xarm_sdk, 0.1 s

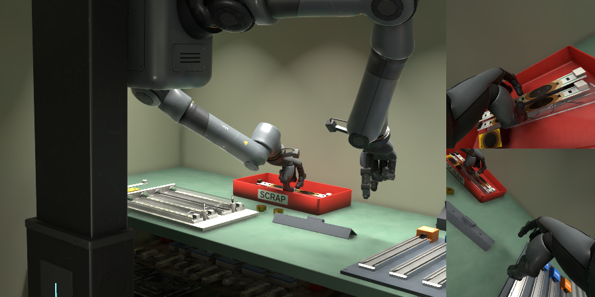R 481 -324 993, -1 0 -100, 99 16 -1, 46, tips 17 4 122, 27 89 124, 6 44 75, -13 40 66. L 698 46 891, 18 -3 -98, -97 -16 -17, 4, tips 17 -32 108, 25 -60 109, 6 -45 65, -13 -42 58. Base. Camera -889 -1035 1331, 75 64 -16, 65 -76 2
right.set_servo_cartesian([481.0, -324.2, 992.6, -179.3, -0.1, 99.4])
right.set_gripper_position(409)
right.move_thumb(16.9, 3.6, 122.3)
right.move_index(27.4, 88.8, 123.6)
right.move_middle(5.6, 43.7, 74.6)
right.move_ring(-13.1, 40.5, 66.2)
left.set_servo_cartesian([698.1, 45.6, 890.9, -170.1, -3.6, -81.3])
left.set_gripper_position(33)
left.move_thumb(17.4, -32.3, 107.5)
left.move_index(25.2, -60.3, 108.9)
left.move_middle(5.6, -44.8, 65.2)
left.move_ring(-13.4, -42.0, 58.2)
base.move(0.0, 0.0, 0.0)

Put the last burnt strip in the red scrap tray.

right.set_servo_cartesian([480.9, -323.9, 992.7, -179.3, -0.1, 99.4])
right.move_thumb(16.6, 3.7, 123.0)
right.move_index(27.8, 88.0, 123.8)
right.move_middle(5.6, 43.9, 74.4)
right.move_ring(-13.5, 40.2, 65.5)
left.set_servo_cartesian([697.4, 45.8, 886.3, -169.9, -3.6, -81.3])
left.set_gripper_position(0)
left.move_thumb(18.7, -36.4, 105.5)
left.move_index(24.8, -57.5, 107.4)
left.move_middle(5.6, -44.9, 65.2)
left.move_ring(-13.2, -41.3, 59.0)
